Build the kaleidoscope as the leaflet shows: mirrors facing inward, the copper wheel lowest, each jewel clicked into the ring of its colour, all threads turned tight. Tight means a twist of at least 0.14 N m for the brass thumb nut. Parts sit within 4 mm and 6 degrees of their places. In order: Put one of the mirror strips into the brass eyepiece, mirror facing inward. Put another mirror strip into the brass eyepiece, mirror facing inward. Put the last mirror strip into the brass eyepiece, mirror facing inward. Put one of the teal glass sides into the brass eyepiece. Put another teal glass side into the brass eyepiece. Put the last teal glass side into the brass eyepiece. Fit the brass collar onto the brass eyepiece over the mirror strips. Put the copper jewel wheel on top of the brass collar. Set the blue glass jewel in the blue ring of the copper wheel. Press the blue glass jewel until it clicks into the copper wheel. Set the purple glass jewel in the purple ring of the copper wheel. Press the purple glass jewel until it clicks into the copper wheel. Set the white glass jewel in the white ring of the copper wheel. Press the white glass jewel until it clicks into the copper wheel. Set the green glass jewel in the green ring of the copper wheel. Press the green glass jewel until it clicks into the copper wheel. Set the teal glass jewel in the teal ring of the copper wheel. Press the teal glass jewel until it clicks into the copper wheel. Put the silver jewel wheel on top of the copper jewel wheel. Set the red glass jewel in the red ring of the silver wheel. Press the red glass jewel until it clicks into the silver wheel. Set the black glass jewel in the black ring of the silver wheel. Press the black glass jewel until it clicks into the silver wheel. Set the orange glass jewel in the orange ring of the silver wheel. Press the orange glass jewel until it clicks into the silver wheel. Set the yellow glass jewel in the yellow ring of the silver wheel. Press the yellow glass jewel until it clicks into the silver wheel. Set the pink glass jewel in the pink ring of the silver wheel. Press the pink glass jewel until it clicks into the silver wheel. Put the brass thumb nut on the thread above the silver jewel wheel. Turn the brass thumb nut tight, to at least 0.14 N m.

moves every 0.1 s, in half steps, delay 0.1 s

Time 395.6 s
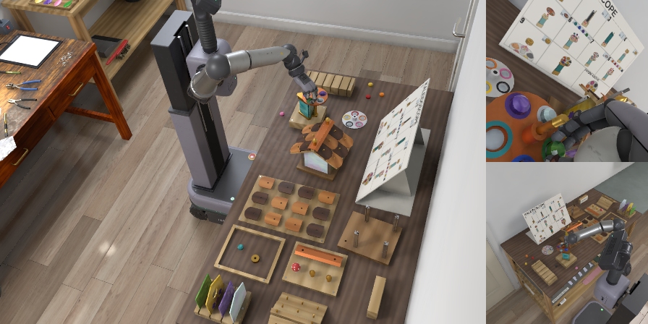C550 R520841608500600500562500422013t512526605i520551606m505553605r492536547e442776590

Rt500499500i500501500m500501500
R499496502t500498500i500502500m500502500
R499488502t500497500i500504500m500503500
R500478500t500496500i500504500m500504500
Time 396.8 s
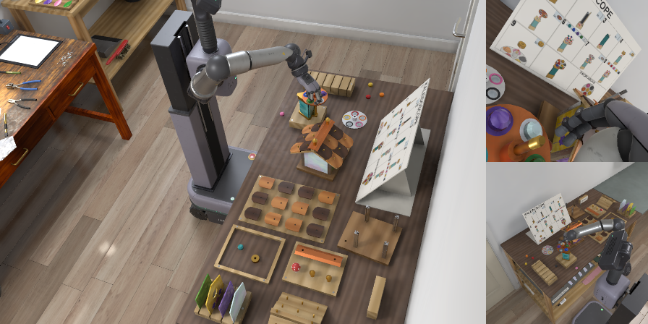C550 R523838604500600500562500421028t512519605i520560606m505559606r492533555e442776589

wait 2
R499502502
R499506502
R499512502
R499518502
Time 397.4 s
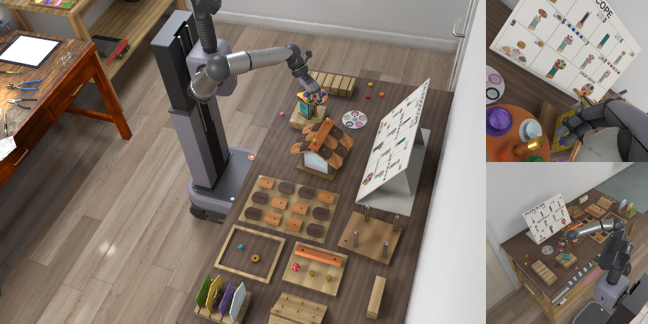C550 R523839604500600500562500421028t512519605i520560605m505559606r492533555e442776589

R499524502t501500500e506510492
R500530500e508510492
hold
hold
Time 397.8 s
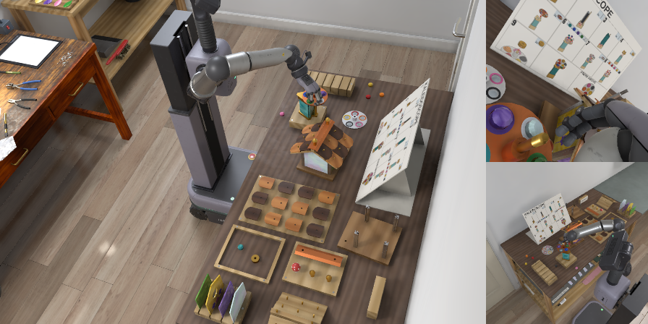C550 R523839604501600500562499421027t512520604i520560605m505559606r492533555e443777588

hold
R503526499
Rt501497501
hold
R500510496
R497482488497502501500t502496501
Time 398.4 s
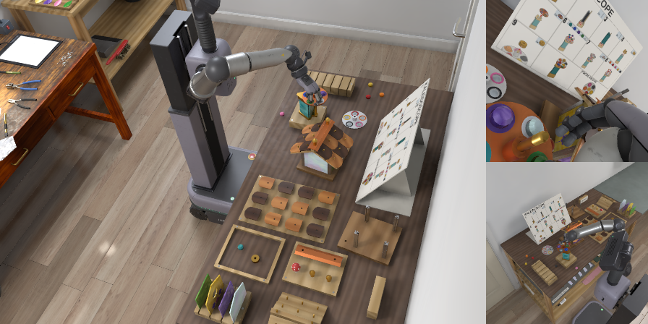C550 R523839604501600501562500421027t513521604i520560605m505559606r492533555e443777588

R483468464497510501500t501496501
R463468429498520499500e451498472
R441484400498528499500t499500500e439508456
R430508382500536500500t499502500e436516448
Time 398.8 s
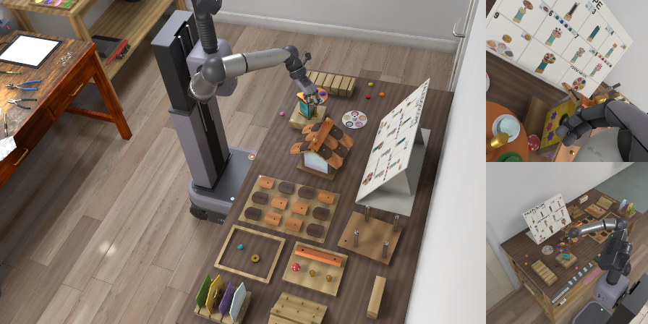C550 R518835594501600500554500416030t514517605i520560605m505559606r492533555e436777584

R428524375500542500500e438520451
R428530375499546502500e443524455
R428530375499550502500e448526460
R428530375499552502500e453528462
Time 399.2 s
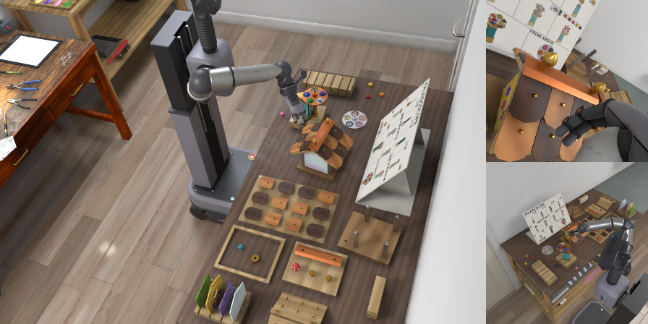C550 R507839575500600500535500406028t513519605i520560605m505559606r492533555e428780577

R429530373499554502500e456530465
R428530375499554502500e461530470
R426530374497552501500e463532471
R426530374498550499500e466532472
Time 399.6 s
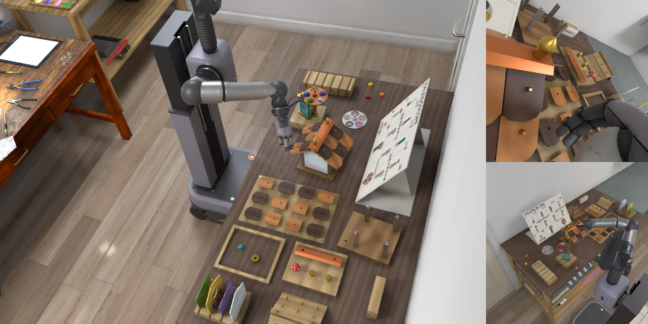C550 R493845550500600501500501400028t513519605i520560605m505559606r492533555e418786570

R428530375498548499500e470534474
R429530373500544500500e476536476
R429530373499540502500e479536478
R429528373499532502500e482538477
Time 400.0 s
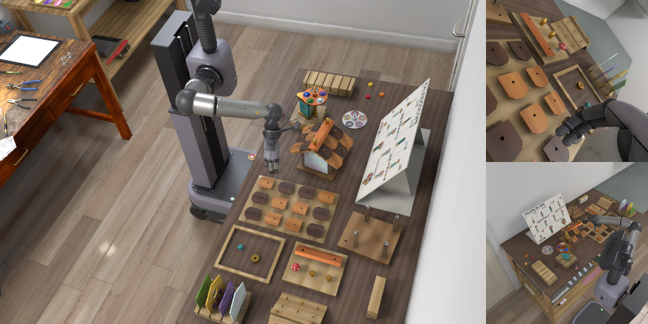C550 R482850530501600501476501403028t513519605i520560605m505559606r492533555e414791567

R428528375499524502500e479538478
R426530374e477542479
R426530374e478544480
R426530374e487544481
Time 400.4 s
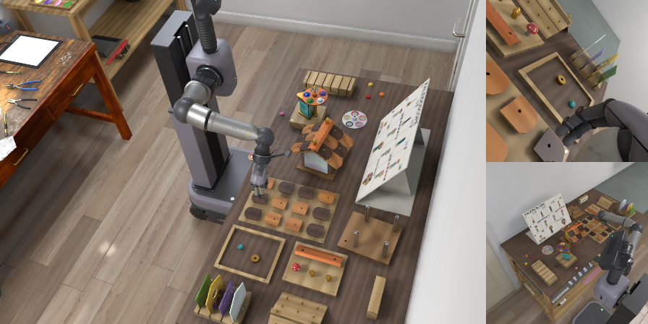C550 R470855508500600501463501407028t513519605i520560605m505559606r492533555e411798563

R428530375e497542481
R430528375e510542482
R433530383
R441532395
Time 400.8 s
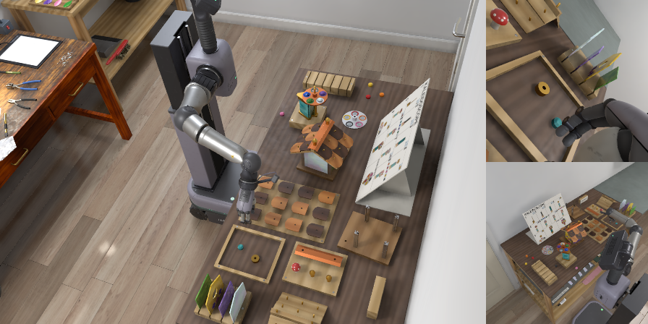C550 R458861487500600502463501407028t513519605i520560605m505559606r492533555e410805560

R453534414
R465540435496500498500
R478536460
R489522480
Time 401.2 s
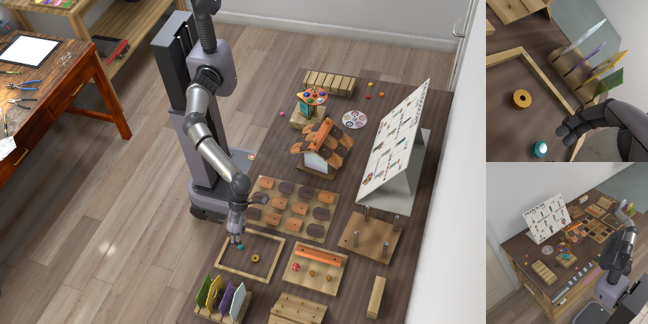C550 R449868471500600501463501407028t513519605i520560605m505559606r492533555e417813557

hold
hold
hold
hold
R500518504
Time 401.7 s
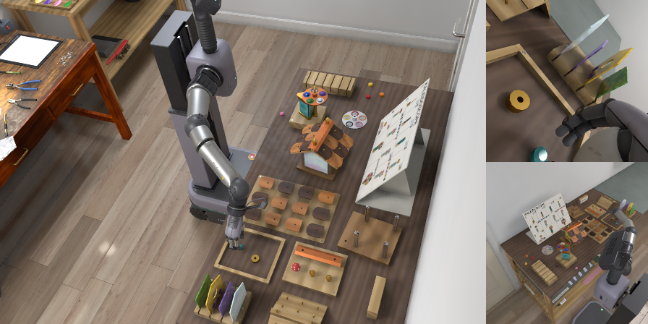C550 R449869470500600500463500407028t513519605i520560605m505559606r492533555e418814557

R500534504
R500544504
R501536503
R501522503
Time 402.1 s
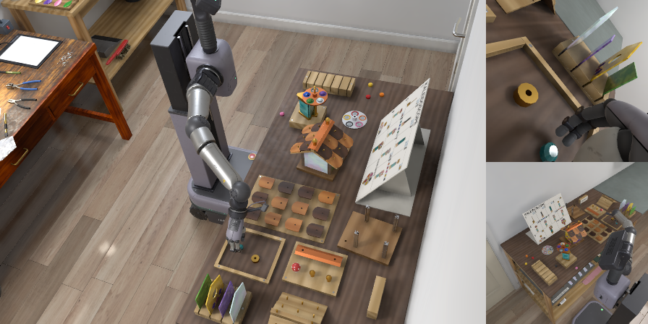C550 R449876470500600500463500407028t513519605i520560605m505559606r492533555e418815556

hold
hold
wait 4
R498496504
hold
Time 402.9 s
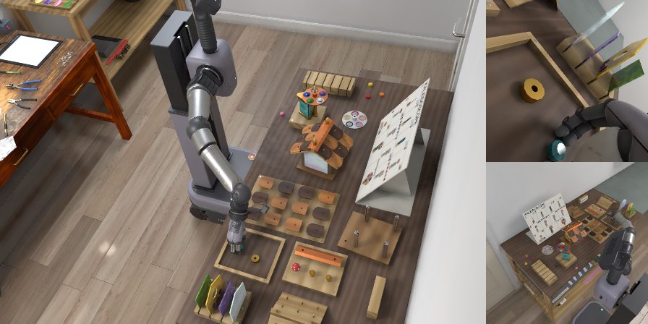C550 R449877470500600500463500407028t513519605i520560605m505559606r492533555e419816556

hold
hold
Rt500505500i500497501m500495500
Rt500506500i500496501
Rt500506500i500495500m500494500
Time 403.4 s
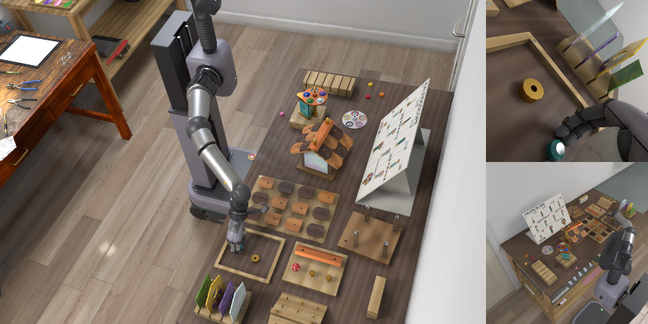C550 R449877470500600500463500407027t513520605i520560605m505558606r492533555e418816556

Rt500505500i500492500m500494500
Rt500505500i500493500m500494500
Rt499501499i500493499m500499499
Rt500505499i500497499m500497499
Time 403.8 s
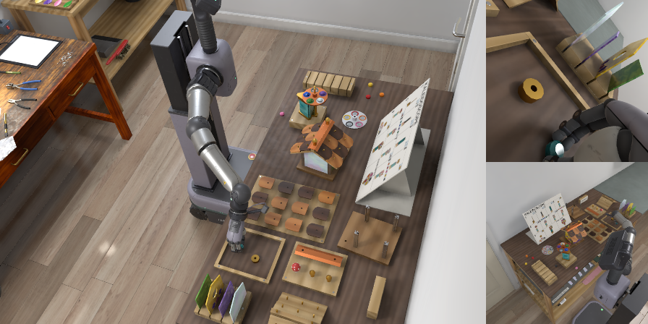C550 R449877470500600500463500407015t513525605i520552606m505552606r492533555e418816556

Rt500510497i499497498m500496498r500501499
Rt501511497r500500497
R499488502t501509497
R499478502t501508498r500500498
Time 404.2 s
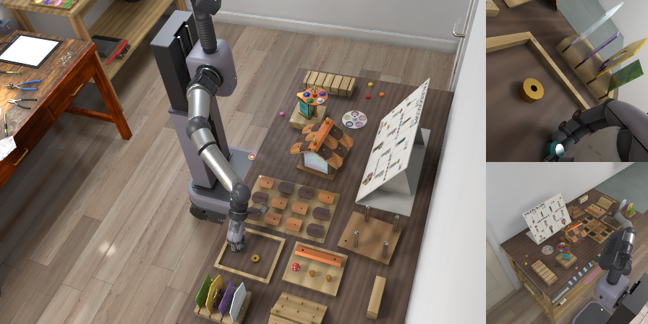C550 R449877470500600500463500407014t513526605i520552605m505552606r492534553e418816556

R499468502r500500498
R501466503r500500498
R501474503r500501498
Rm500495498
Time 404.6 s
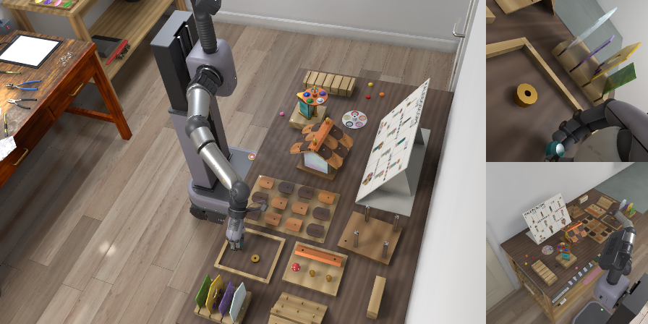C550 R449872470500600500463500407014t513526605i520552605m505552606r492534551e418814557

Rt501509498r500501499
Ri499496499r500501499
hold
Rr500501499
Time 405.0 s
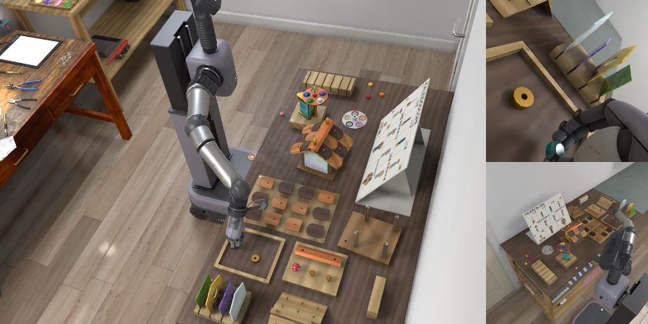C550 R449871470500600500463500407014t513526605i520552605m506552606r492535549e418814557

R498494504
R498482504i500495499r500500499e498488499
R498462504t501510497e496472498
R501444503e498458499
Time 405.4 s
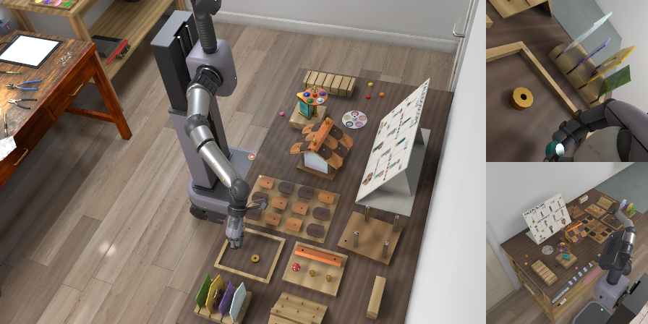C550 R449870470500600500463500407014t513526605i520552606m506552606r492536548e417812557

R501440503m499494498r500500499e500452500
R499444502e503452499
R499450502e503452499
R499450502e501452498
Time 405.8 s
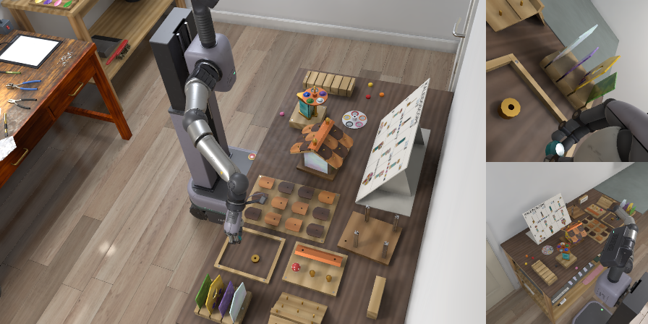C550 R449860470500600500463500407013t513526605i521552606m505552606r492536547e417803557

R500456504e501452498
R500470504e501466498
hold
hold
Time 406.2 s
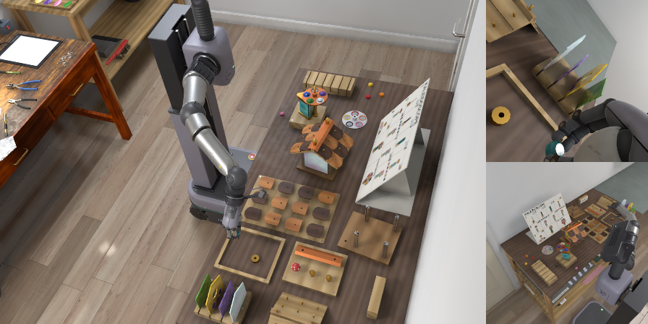C550 R449854471500600500463500407013t513526605i521552606m505552606r492536547e417797557

R499498502
hold
hold
hold
B500503499
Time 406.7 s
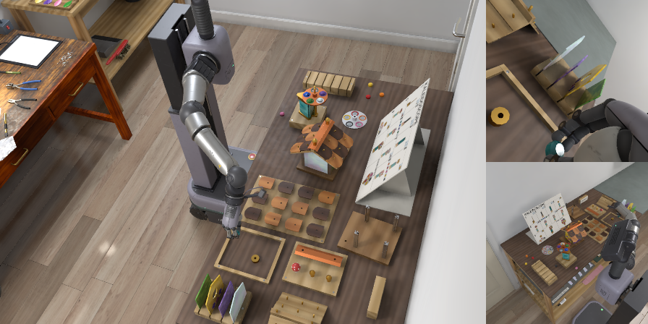C550 R449854470500600500463500407013t513526605i521552606m505552606r492536547e417797557

B501509498
B503517496
B504526494
B505533492
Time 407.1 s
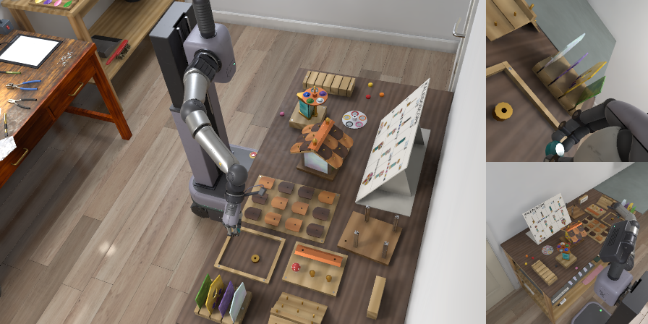C550 R449854474500600500462500407013t513526605i521552606m505552606r492536547e418797560

B505540491
B506546489
B507552488
B509557487
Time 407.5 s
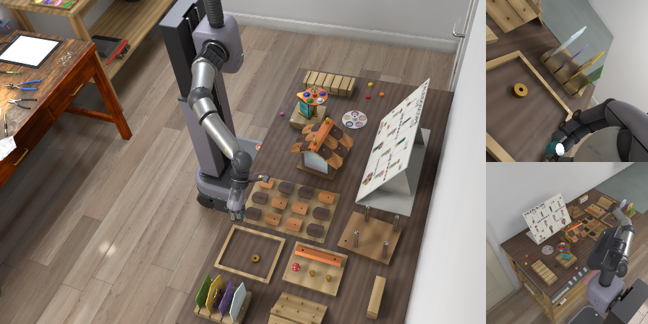C550 R453854491500600500459500409013t513526605i521552606m505552606r492536547e425797579

B510562486
B510566484
B510569483
B510571483
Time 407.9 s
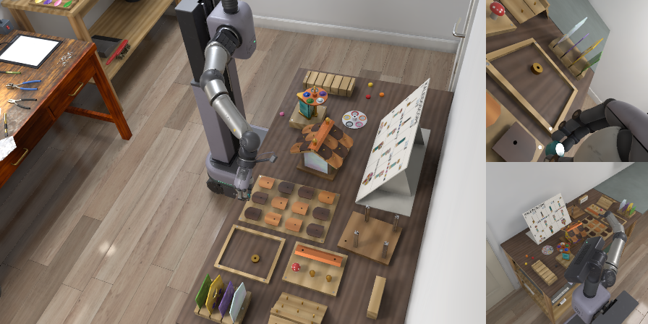C550 R459854514500600500455500411013t513526605i521552606m505552606r492536547e435797602

B511572483
B511573483
B511572483
B511571484
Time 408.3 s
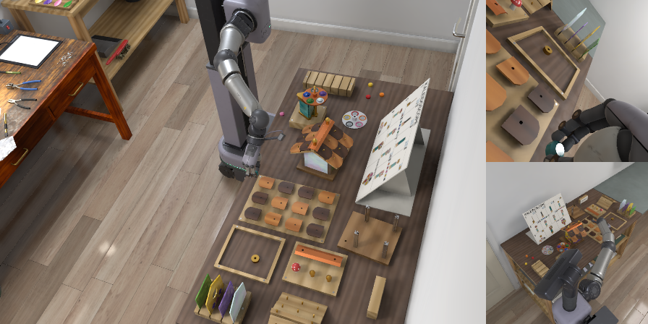C550 R467854538500600500451500413013t513526605i521552606m505552606r492536547e448797628

B510569484
B510566484
B509561485
B509557487
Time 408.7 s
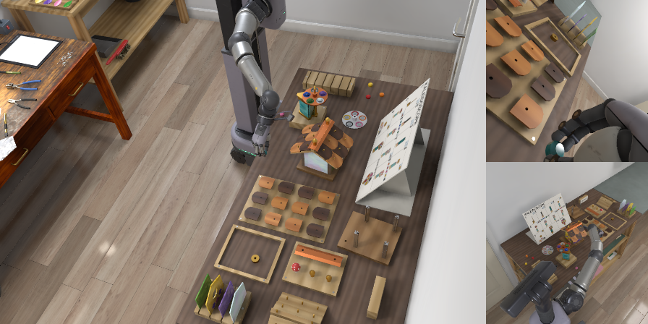C550 R475853561500600500447500415013t513526605i521552606m505552606r492536547e460797651

B507552488
B506546489
B505539491
B505532493
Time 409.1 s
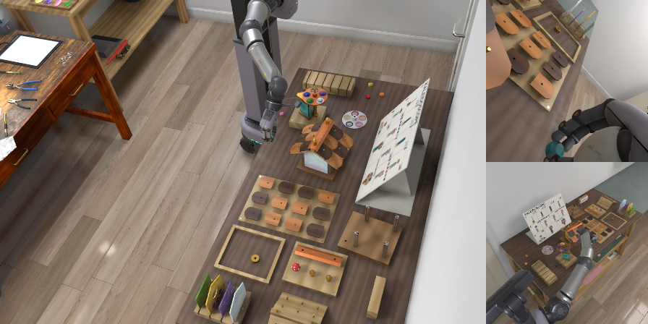C550 R481854575500600500444500417013t513526605i521552606m505552606r492536547e468797664

B504524494
B503517496
B501509498
hold
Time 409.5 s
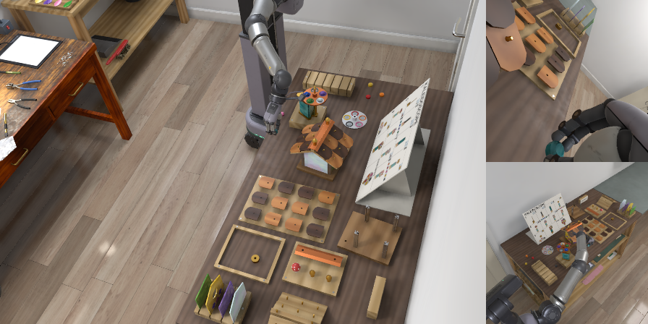C550 R485854582500600500443500418013t513526605i521552606m505552606r492536547e473797672

hold
Ri498494498
hold
hold
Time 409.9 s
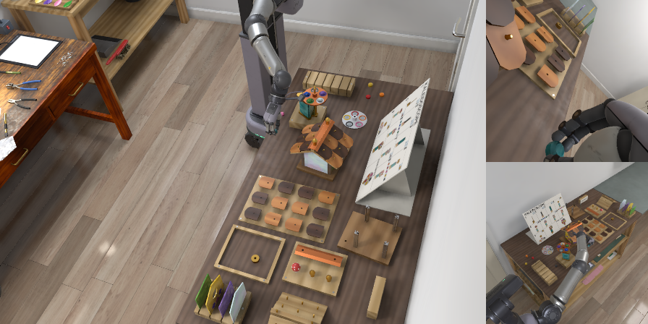C550 R484854582500600500443500418013t513526605i520551606m505552606r492536547e474797673

hold
hold
R505476519500508500500
R513456541500518500500
R524442574500534500500
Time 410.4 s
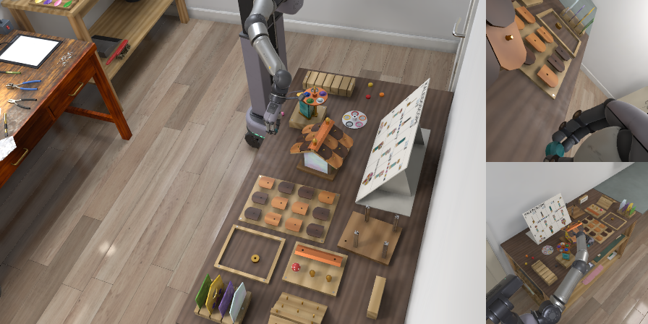C550 R485853582500600500442500418013t513526605i520551605m505552606r492536547e473796673

R533442600500546500500
R545446616500558500500e481450522
R557450623500568500500e505452518
R576452616501574503500e542456510
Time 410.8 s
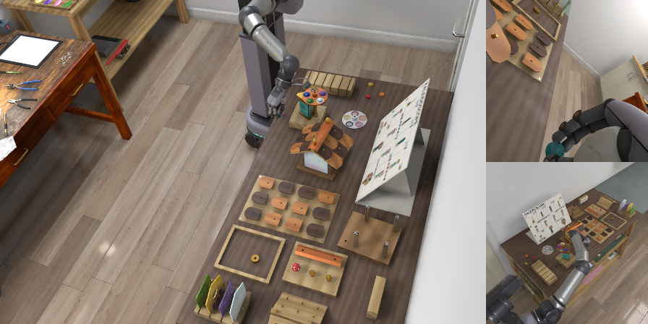C550 R491843599501600500422501438013t513526605i520551605m505552606r492536547e468786678

R594452605501578503500
R614454585502576501500
R625462568502572501500
R624480552503562499500e644492504
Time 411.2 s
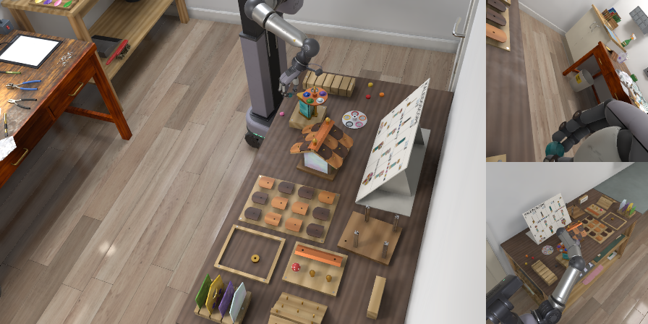C550 R506835616500600499402500478013t513526605i519551605m505552606r492536547e484779678

R611502540503550499500e636508509
R584526528501538498500
R553540519500526500500
R524534510500516500500
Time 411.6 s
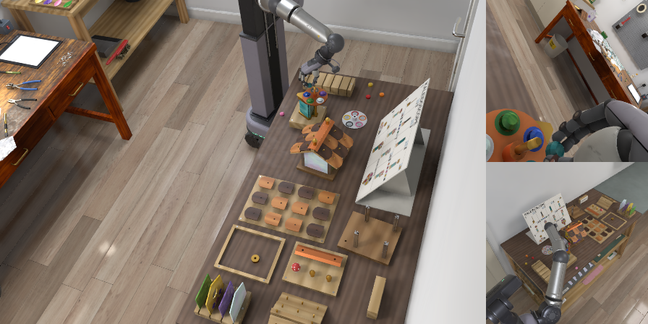C550 R524836622500600500400500507013t513526605i519551605m505552606r492536547e503782679

Ri500495499
hold
hold
hold
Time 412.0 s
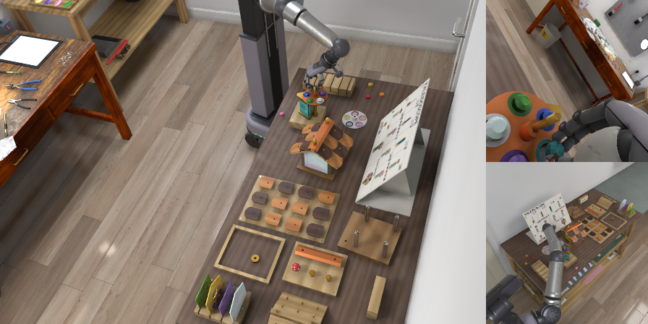C550 R526839622500600500401500512013t513526605i520551606m505552606r492536547e505784679

R499500502
hold
R499504502
R499506502
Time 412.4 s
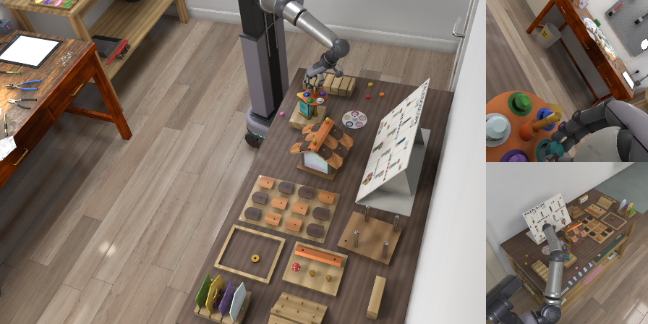C550 R526840622500600500401500512013t513526605i520551606m505552606r492536547e504784679

R499508502
hold
hold
R501498503
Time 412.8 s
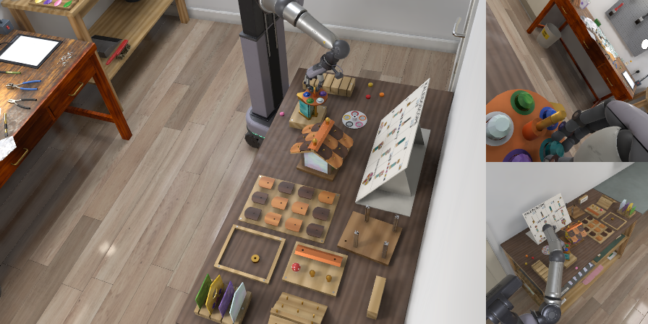C550 R526841622500600500401500512013t513526605i520551606m505552606r492536547e505784679

hold
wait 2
Rt500507498i499496498m500496498
R498500504t500502499i500499499m500499499
Rt500499500i500501500m500501500
